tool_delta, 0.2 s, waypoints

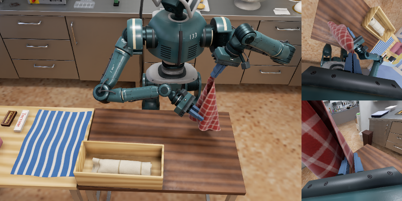R 241 973 841, 81 35 -48, -51 0 -86, 14. L 268 755 884, -38 93 1, -90 -36 -23, 1. Base. Camera 1171, 1 72 70, 100 -1 0

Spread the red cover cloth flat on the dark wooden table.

R477502510500500500500 L500500500500500500499 B500500500
